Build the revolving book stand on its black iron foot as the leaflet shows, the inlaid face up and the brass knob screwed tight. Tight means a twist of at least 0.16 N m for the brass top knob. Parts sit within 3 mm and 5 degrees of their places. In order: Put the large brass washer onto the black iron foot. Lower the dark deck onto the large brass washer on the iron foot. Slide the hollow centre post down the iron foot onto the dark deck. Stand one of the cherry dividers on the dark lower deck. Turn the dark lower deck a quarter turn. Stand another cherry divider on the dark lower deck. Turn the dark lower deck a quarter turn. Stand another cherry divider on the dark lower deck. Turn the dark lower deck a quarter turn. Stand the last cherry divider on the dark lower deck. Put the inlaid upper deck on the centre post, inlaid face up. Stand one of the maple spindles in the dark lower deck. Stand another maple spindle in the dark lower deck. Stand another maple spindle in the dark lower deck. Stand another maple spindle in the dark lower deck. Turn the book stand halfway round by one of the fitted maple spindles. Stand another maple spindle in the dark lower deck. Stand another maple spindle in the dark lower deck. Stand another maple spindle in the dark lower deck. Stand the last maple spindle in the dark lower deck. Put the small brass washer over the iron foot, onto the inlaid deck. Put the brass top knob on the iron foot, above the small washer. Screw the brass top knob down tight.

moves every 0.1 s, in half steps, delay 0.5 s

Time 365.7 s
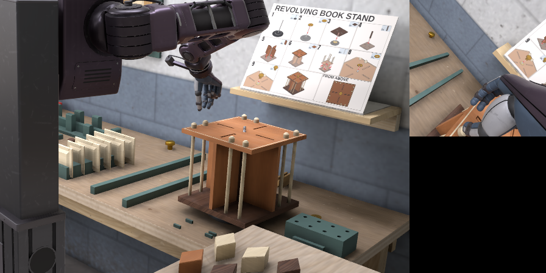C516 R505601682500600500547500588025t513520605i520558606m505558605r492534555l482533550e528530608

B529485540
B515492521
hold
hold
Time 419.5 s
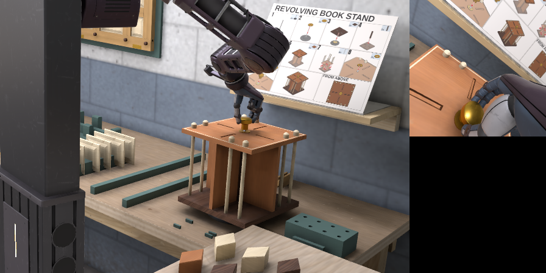C516 R535606666500600500581500559033t513516605i520562605m506562605r492536547l482535543e536546588

R500496502502450500500r500498505l500498505
R498498502500466500500r500499504l500500503
R496498500500470500500
R496498500500470502500r500500502l501500501
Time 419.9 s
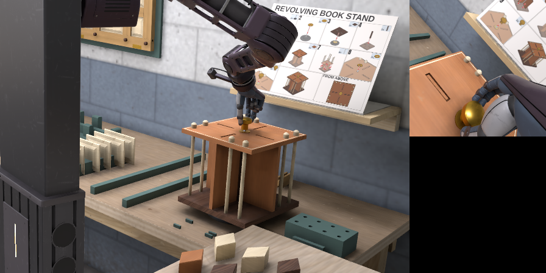C516 R535606666500600499533501594040t513513605i520566605m505565605r492536547l482535543e542534584

R496500500500470502500r500500502l500500501
R496498500498468500500l500500501e509442549
R500498500498470498500r500500502l500500501
R502498502500466498500
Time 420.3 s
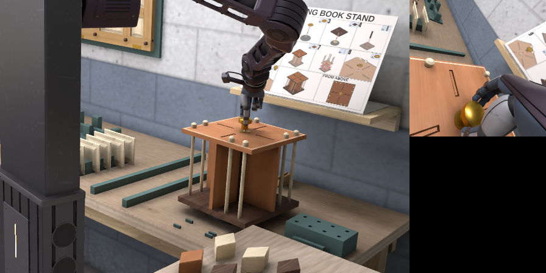C516 R535606666500600500499500600040t513513605i520566605m505565605r492534552l481533547e545526588

R498498502500462500500l501499502
R496500496500458502500
R496498498500458500500i500499500
R496500500500460500500
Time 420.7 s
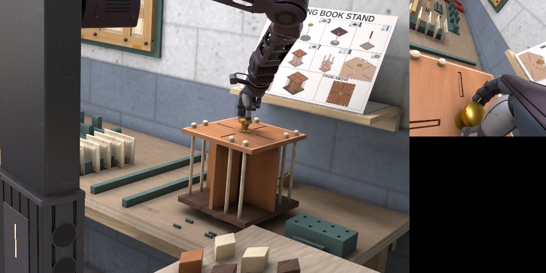C516 R535606666500600500478500597040t513513605i520566605m505565605r492533554l482534548e547516596

R496498502500446500500t500505500i500495500m500495500e491522521
R496500500500418500500i500495500
R496498502502412500500t500505500i500495500m500495500
R496500500500440500500t500505500i500499500m500501500
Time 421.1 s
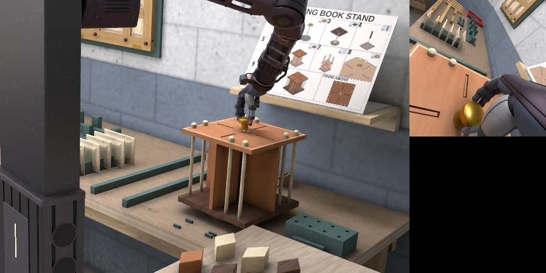C516 R536606666500600500454500589040t513513605i520566605m505565605r492533556l482533550e545524593

R498500500500476500500t499504499i500498499m500498499l500500499
R498500498500500500500t499509498i499496499m500496498r500500498l500500498
R496500498500528500500t499512497i499493499m500493498e507490479
R498500500498568498500r500500497l501500498
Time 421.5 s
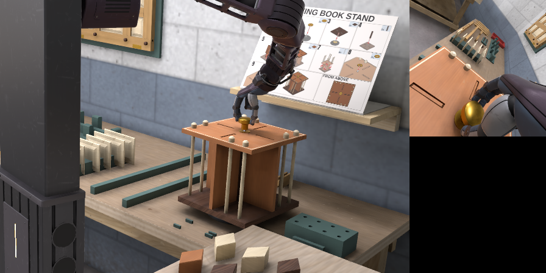C516 R535606666500600500421500561033t513516605i520562606m505562606r492533556l482533550e543530600

R498498500500588498500t501512498l501500498
R498498500502578500500r500500498
R498498500502558500500r500500498l500500498e513466481
R498500502500548500500
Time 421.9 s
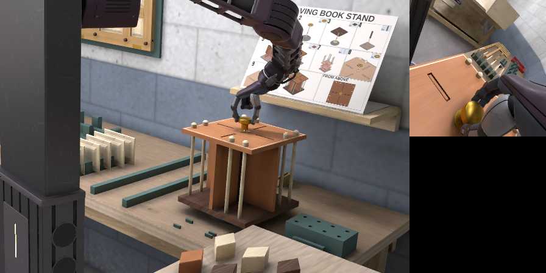C516 R535606666500600500413499549032t513517604i520562605m505562605r492533555l482533549e542530601

R498500502500546500500r500500498l500500498
R496500500500542500500e506444536
R494500500500534502500r500500498l500501498e503478510
R494500500500528502500
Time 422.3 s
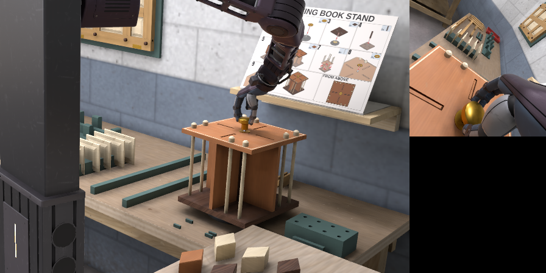C516 R535606666500600500447500585031t512518604i520561605m506562605r492533552l483533547e545524593

R498500500500528500500
R500498500500528498500t504513498r500501499l500501499
R500500500500528500500
R500500500500528500500
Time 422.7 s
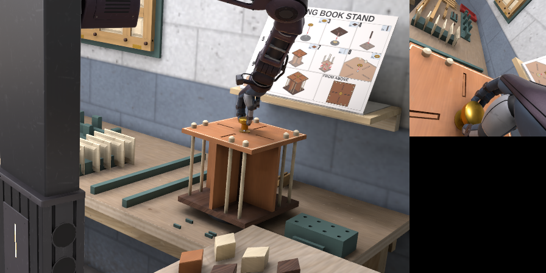C516 R535606666501600500474500596031t512518604i520561606m506562605r492533550l482533545e547516597

R500500500500526500500
R498500500500526498500t503512497r499501499l500501500
R498500500500534500500
R498500500500564500500
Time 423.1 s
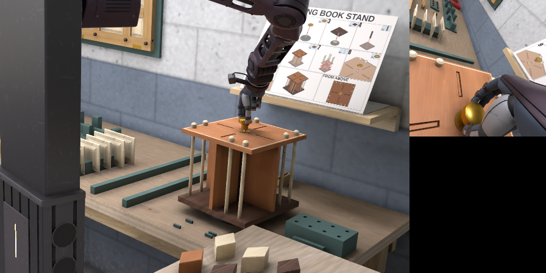C516 R535606666500600500491500600031t512518605i520561606m506562605r492534548l482534543e545524589

R498500500500594500500e470568494
R498500500500614498500
R498500500500608498500t501508499i499495499m499496499r500501500
R498498500500574498500t500502500i500499500m500499500
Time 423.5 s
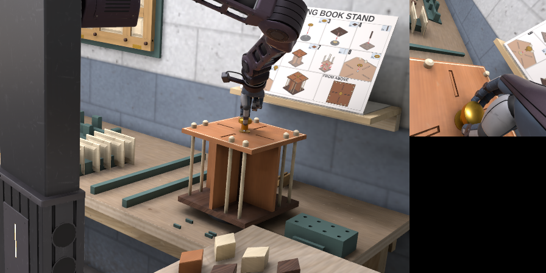C516 R535606666500600500509500600031t513518605i520561606m506562605r492535548l482535543e543531585

R498500500500526498500t499499500i500501500m500501500r500499500
R498500500500462500500t500497500i500504500m500504500r500499500e515476485
R498500500498412500500t500497500i500504500m500504500
R496500498498384500500
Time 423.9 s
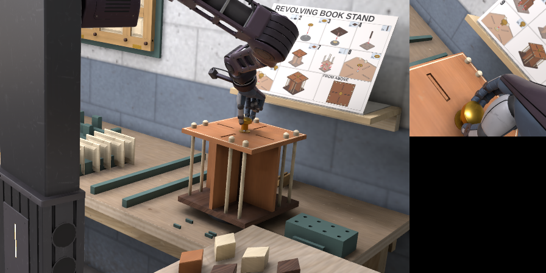C516 R535606666499600500565501576031t514518604i520561606m506562605r491535547l482535543e537544586

R496498500500386500500m500501500r500500501l500500501e536424494
R498496502502414502500r500498502
R500496504502444502500r500499505l501498503
R498498502502460502500t499500500l500499503
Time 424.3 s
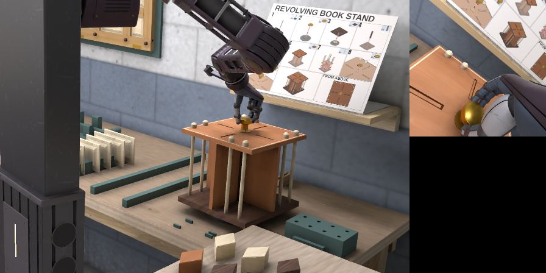C516 R535606666500600500569500573036t514515605i520564606m505564605r491534548l482535543e538542585

R496498500500464500500l500499502
R496498500500466500500r500500502l500499503
R496498500500466500500r500500502
R500498502500466500500l501499502
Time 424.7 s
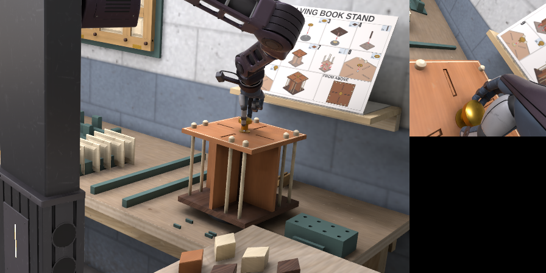C516 R535606666500600499510501600040t513513605i520566606m505566605r492533549l482535544e544530585

R502498502500466498500r500500501l500500501
R500498502500462498500r500501501l500500501
R494500498500458502500
R496498496500456502500
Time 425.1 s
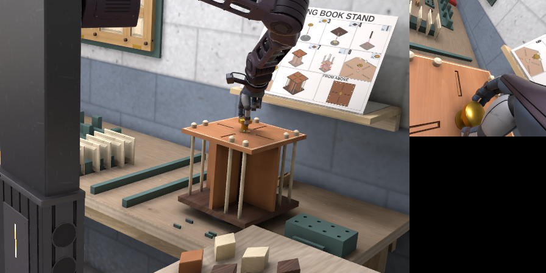C516 R535606666500600500486500599040t513513605i520566606m505566605r492533553l482533548e546521592

R496498498500458500500
R496498502500446500500t500505500i500494500m500495500
R496500502500420500500e487526547
R496500502500410500500t500505500i500494500m500495500
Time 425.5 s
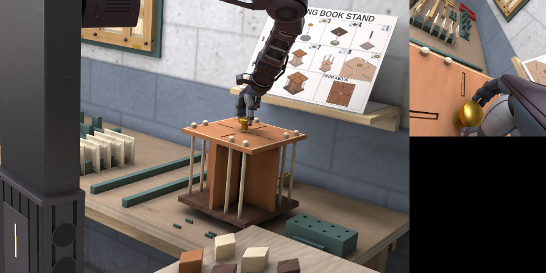C516 R536606666501600500462501593040t513513605i520566606m505566605r492534555l482533549e546522593

R498498502500436500500t500501500i500498500m500499500
Rt500505499i499496499m500498499
R498500498500500498500t499511498i499495499m500497499r500500498l501500498
R498500498500526498500t499513497i499493498m500495498
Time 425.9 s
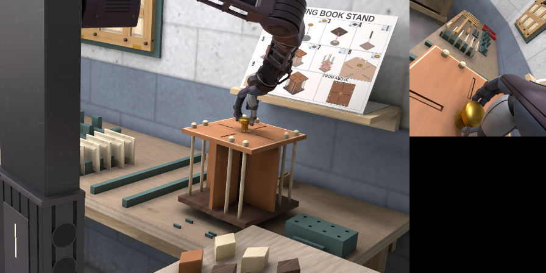C516 R536606666500600500434500575036t513515605i520563606m505564605r492534555l482533550e544529596

R498500498500564498500r500500498
R498500498500588500500t501513497i499492498m500494498r500500498l501500498e516476441
R498498500500576500500r500500498
R498498500500556500500t503512498r500500498l500500498
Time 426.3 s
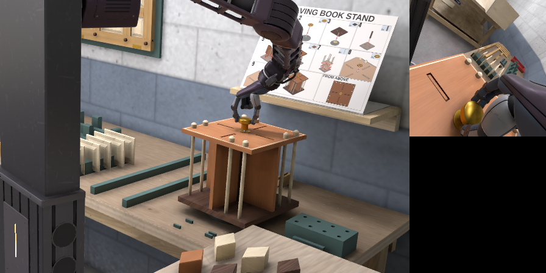C516 R536606666500600500411500546032t514517605i520562606m505562605r492534555l482533550e542530602

R498500502500546500500
R498500500502542500500r500500498l500500498e511456509
R498500500502542500500e510446527
R496500498500538500500e507458516
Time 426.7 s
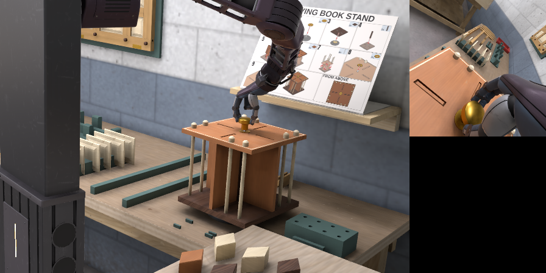C516 R535606666500600500438501578031t511518604i520561605m505562605r492534552l483533547e544526594

R494500500500532502500r500501498l500501499
R496500500500532502500
R498498500500532500500
R498498500500532498500
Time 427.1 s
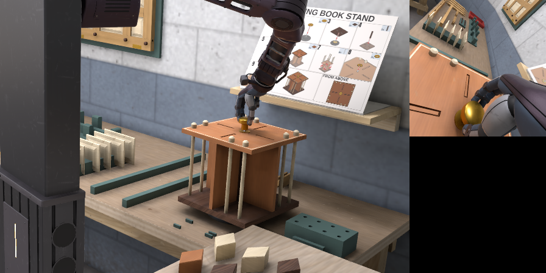C516 R535606666500600500465500594031t512518604i520561605m505562605r492534550l482533545e546518595

R498500500500532498500t504513497r500501499l500501499
R498500500500530500500
R498500500500534500500
R498500500500560500500
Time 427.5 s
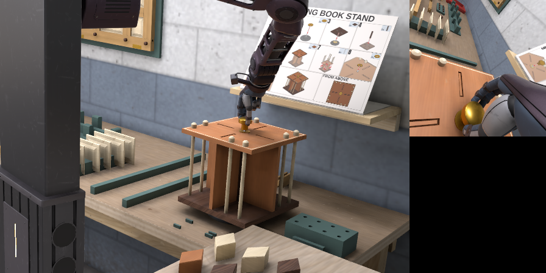C516 R535606666499600500487500599031t511518604i520561605m505561605r492535548l482534544e546522590

R498500500500592500500e471564490
R498500500500612498500
R498500500500612498500t502510498i499494499m500495499
R498498500500580498500t501504500i500498500m500498500
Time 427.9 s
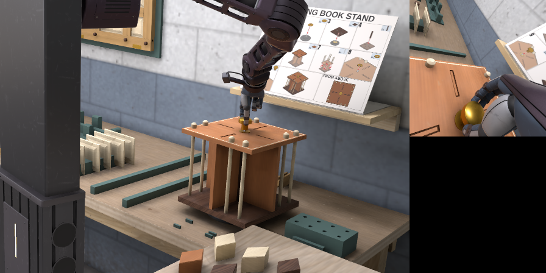C516 R535606666500600500507500600031t512518604i520561605m505561605r492535548l482535543e544530585

Rt500499500i500501500m500501500
R498500500500474500500t500497500i500503500m500503500
R498500500500420500500t500497500i500504500m500504500e526454468
R498500498500390500500i500503500m500503500
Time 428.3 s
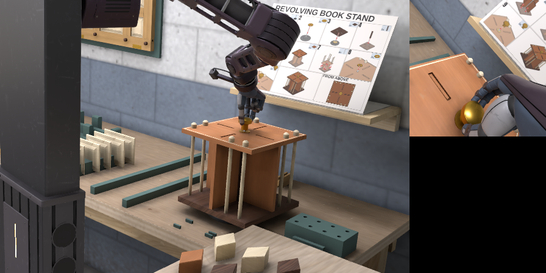C516 R535606666500600500563501578031t513518604i520561605m505561605r492535547l482535543e538543586

R496500498500382500500t500498500i500501500m500501500r500500501l500500501
R498498500500410500500l500500502
R500496504502442500500r500499505l500499503
R498498502500462500500e517454521
